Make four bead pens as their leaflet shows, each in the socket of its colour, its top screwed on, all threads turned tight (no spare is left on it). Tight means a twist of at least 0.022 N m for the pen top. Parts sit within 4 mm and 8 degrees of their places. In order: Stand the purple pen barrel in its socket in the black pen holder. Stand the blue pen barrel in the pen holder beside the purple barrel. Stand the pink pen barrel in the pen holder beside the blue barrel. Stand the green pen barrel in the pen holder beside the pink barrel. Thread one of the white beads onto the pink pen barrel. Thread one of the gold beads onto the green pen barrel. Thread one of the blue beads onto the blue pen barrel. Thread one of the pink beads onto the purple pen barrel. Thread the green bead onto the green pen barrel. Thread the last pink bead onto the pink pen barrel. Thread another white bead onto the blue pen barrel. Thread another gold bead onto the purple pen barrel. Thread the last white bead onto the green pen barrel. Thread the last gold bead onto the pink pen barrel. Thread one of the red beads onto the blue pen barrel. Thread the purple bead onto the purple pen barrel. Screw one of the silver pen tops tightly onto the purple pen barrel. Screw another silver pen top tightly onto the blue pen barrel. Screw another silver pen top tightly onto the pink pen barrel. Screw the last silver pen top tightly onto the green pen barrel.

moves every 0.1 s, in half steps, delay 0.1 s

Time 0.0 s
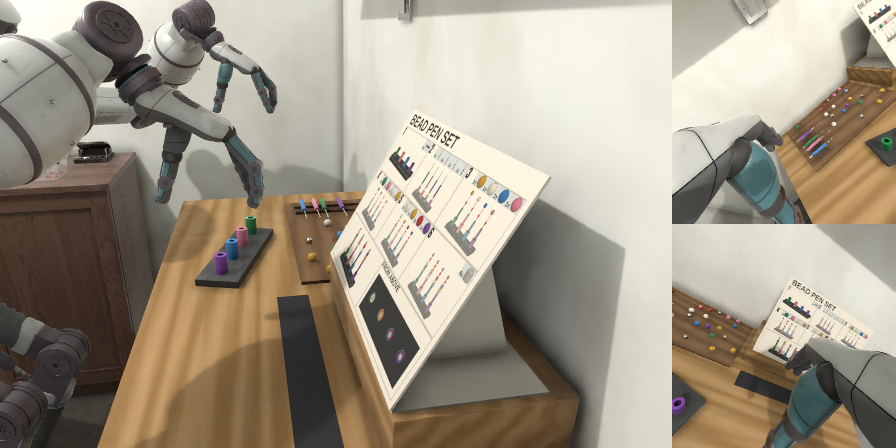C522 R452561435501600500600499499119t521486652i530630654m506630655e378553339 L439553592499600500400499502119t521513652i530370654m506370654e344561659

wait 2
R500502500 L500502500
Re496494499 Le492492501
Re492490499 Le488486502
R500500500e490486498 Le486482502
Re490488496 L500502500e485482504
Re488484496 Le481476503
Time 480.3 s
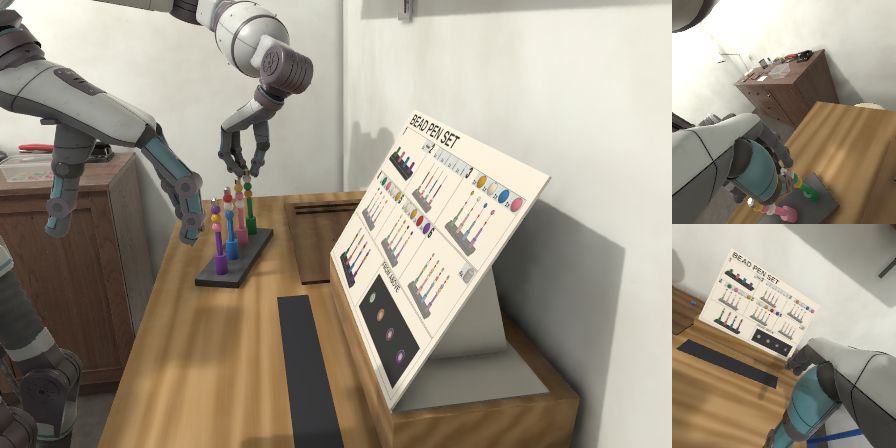C522 R446549373501600500600499499119t521486652i530630654m506630655e341475289 L450578528499600500595501468019t521461653i534422654m509422654e412484596

Li500498500m500498500
hold
hold
hold
hold
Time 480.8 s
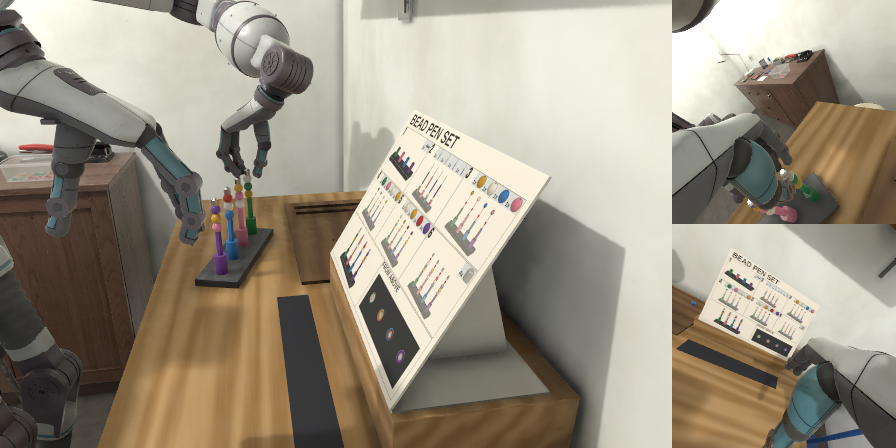C522 R446549373501600500600499499119t521486652i530630654m506630655e341475289 L450578528499600500595501468024t521464653i534420654m509420654e412484596

hold
hold
L500470500e497480506
L499440504e492466513
L498420524e479458527
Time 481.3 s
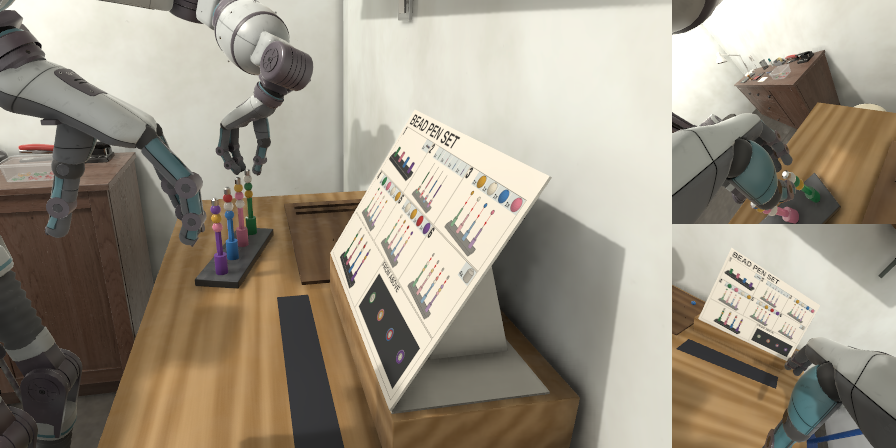C522 R446548373501600500600499499119t521486652i530630654m506630655e341475289 L450572528500600500595500468024t521464653i534420654m509420654e411481597

L490424547e465462539
L489430569500500500500e451466549
L489438579e445468550
L489456569
L492468549
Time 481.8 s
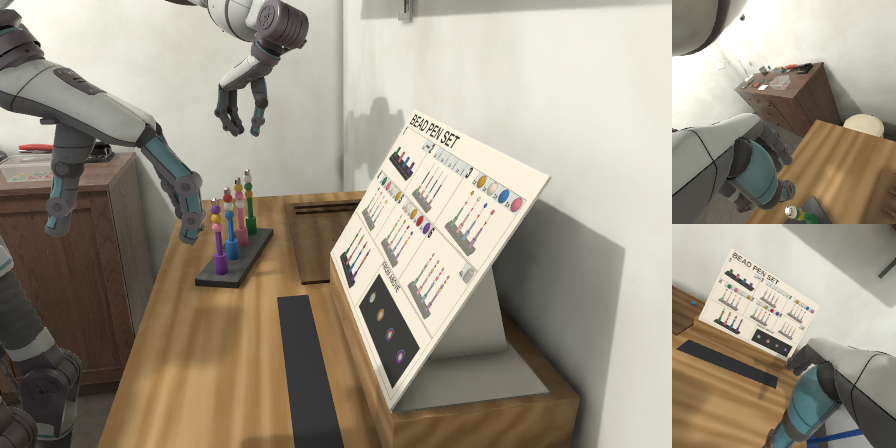C522 R446549373501600500600499499119t521486652i530630654m506630655e341475289 L448555544500600499595500468024t521464653i534420654m509420654e399472608

L498482524
hold
hold
L500500500
hold
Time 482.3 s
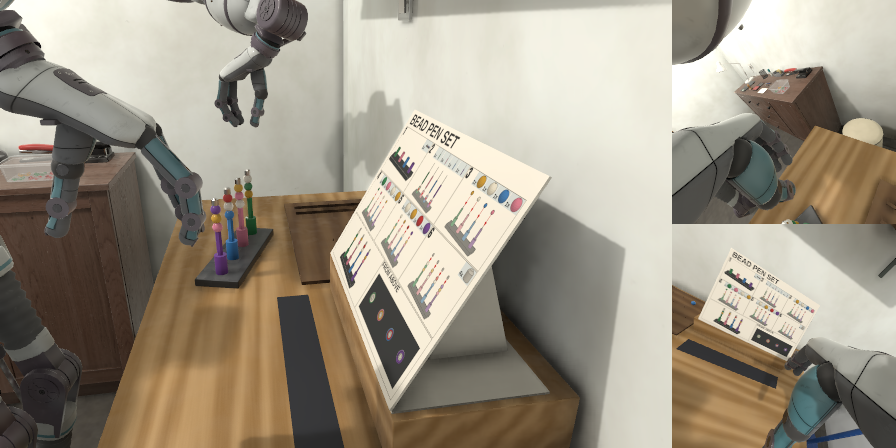C522 R446549372501600500600499499119t521486652i530630654m506630655e341475289 L447553547499600500595501467024t521464653i534420654m509420654e397472610

hold
hold
hold
hold
hold
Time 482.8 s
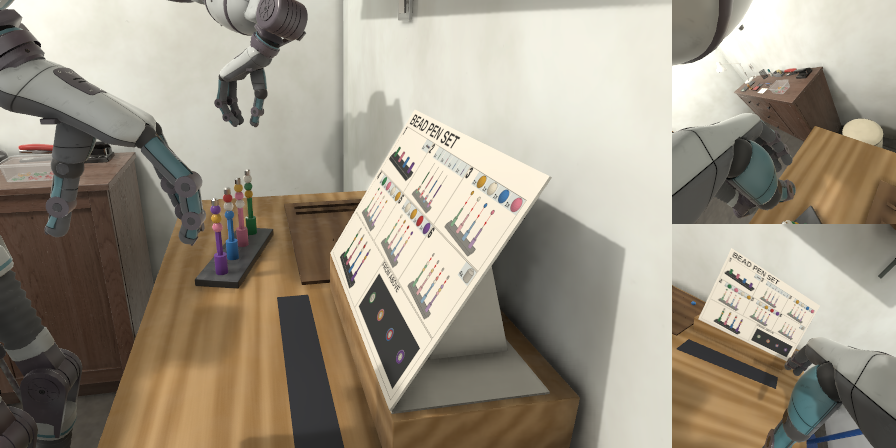C522 R446549373501600500600499499119t521486652i530630654m506630655e341475289 L447553548499600500595501467024t521464653i534420654m509420654e397471610

hold
hold
hold
hold
hold
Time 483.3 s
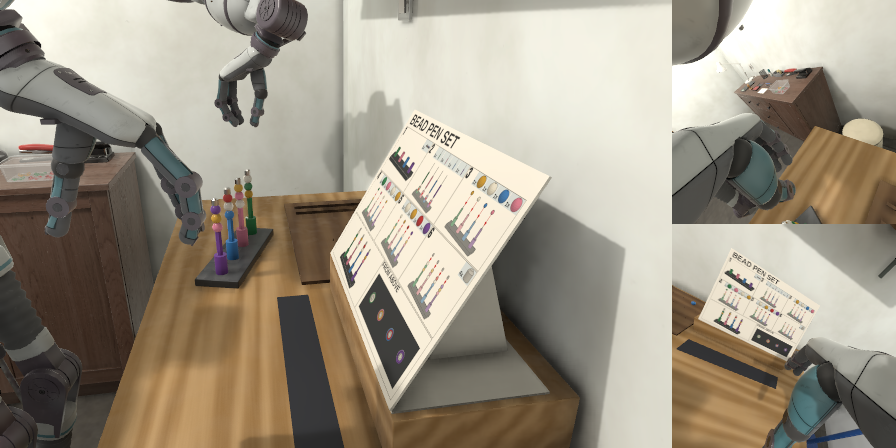C522 R446549373501600500600499499119t521486652i530630654m506630655e341475289 L447553548499600500595501467024t521464653i534420654m509420654e397471610

done
